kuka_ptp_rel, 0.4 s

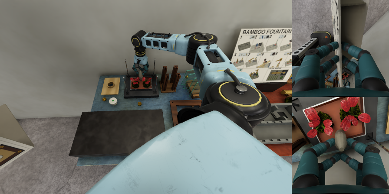R joints 77 54 -89 70 86 -78 -20, 547 -384 115, 0 0 -100, 81 59 0, 20, tips 19 -17 130, 19 19 131, -19 6 126, -19 -5 127. L joints 152 54 -128 70 -64 116 10, 442 420 514, 0 0 -100, 100 0 0, 0, tips 19 4 130, 19 -10 129, -19 -9 130, -19 5 130. Torso joints 752. Base. Head -41 57. Camera 108 -45 639, 41 -36 -84, -65 -76 0

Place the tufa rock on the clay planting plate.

R: PTP_REL {A1 -1.08, A2 -0.50, A3 -0.08, A4 -0.77, A5 -0.23, A6 1.14, A7 -0.20}
R: GRIP(5.6)
